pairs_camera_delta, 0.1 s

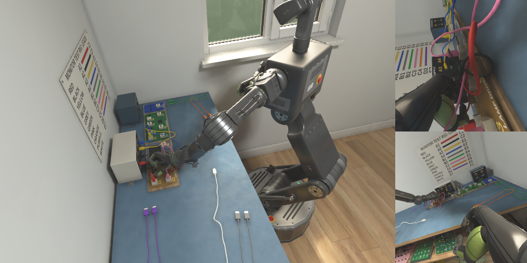R 280 -196 1380, -9 94 -33, -98 -4 17, 9, tips 18 30 106, 18 64 108, 7 43 74, -10 40 66, -21 39 59. L -217 190 1133, -71 71 5, 52 57 -64, 11, tips 17 -28 107, 17 -65 107, 7 -43 73, -10 -40 65, -21 -39 59. Base. Camera 898, -9 -76 -65

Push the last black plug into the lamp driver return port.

R: position x=+0 y=+0 z=+0 grip=+1 thumb thumb_x=+0 thumb_y=-1 thumb_z=+0 index index_x=+0 index_y=+0 index_z=+0 middle middle_x=+0 middle_y=+0 middle_z=+0 ring ring_x=+0 ring_y=+0 ring_z=-1 little little_x=+0 little_y=+0 little_z=+0 | L: position x=+9 y=-10 z=-1 rotation rx=+0.0 ry=+0.1 rz=+0.0 grip=+1 thumb thumb_x=+1 thumb_y=+1 thumb_z=-1 index index_x=+0 index_y=-2 index_z=+0 middle middle_x=+0 middle_y=+0 middle_z=+0 ring ring_x=+0 ring_y=+0 ring_z=+2 little little_x=+0 little_y=+0 little_z=+0 | base forward=+0 left=+0 turn_left=+0.0
